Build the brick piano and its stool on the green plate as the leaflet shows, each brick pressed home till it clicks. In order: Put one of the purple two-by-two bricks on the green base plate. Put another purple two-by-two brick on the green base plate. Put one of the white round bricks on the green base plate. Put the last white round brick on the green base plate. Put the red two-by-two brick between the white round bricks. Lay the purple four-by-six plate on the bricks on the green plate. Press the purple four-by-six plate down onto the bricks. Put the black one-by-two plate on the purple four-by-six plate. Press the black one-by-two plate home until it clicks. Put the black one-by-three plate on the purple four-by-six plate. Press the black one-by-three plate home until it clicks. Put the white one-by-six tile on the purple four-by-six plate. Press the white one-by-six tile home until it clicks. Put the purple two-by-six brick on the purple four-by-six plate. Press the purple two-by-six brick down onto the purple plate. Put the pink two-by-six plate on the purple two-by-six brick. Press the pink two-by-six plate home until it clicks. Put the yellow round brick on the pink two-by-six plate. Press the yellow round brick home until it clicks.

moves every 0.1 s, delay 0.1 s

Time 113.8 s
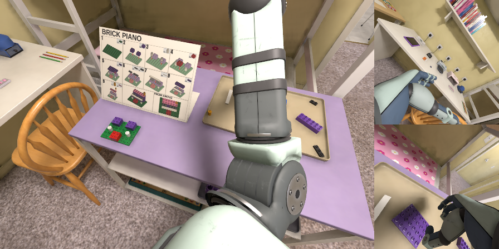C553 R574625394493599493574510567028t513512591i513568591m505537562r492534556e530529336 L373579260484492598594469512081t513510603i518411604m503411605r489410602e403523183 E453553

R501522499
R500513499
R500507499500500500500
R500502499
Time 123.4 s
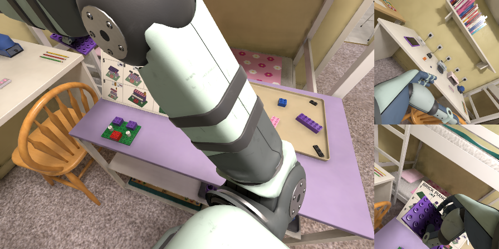C553 R427557365472595512532497595023t513514591i513563591m505537557r492535551e491510292 L373579260484492598594469512081t513510603i518411604m503411605r489410602e404523184 E453553

R506555497492500492500
R507556496493500492500
R508556495493500492500
R509555494494500492500
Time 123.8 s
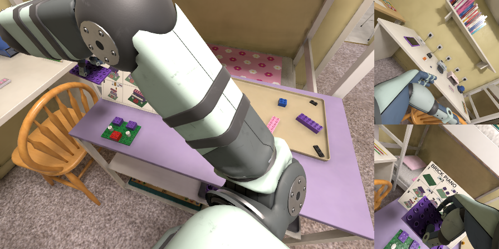C553 R430583362484599500532505595023t513514591i513563591m505537557r492535551e486516297 L373579260484492598594469512081t513510603i518411604m503411605r489410602e404523184 E453553

R509555494495500493500
R509556494495500494500
R508556494495500495500
R507555494496500496500
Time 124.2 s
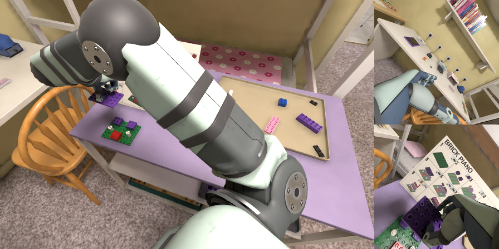C553 R433607359494600493532509594023t513514591i513563591m505537557r492535551e481524303 L373579260484492598594469512081t513510603i518411604m503411605r489410602e404523184 E453553

R507552495498499497500
R506545496499500498500
R505535496499500499500
R504525497
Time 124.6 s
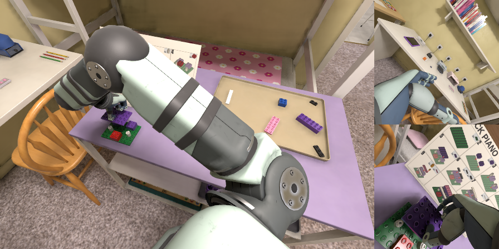C553 R436627357497599490532510594023t513514591i513563591m505537557r492535551e477534307 L373579260484492598594469512081t513510603i518411604m503411605r489410602e404523184 E453553

R504516498
R503509499
R502504500
R501501500
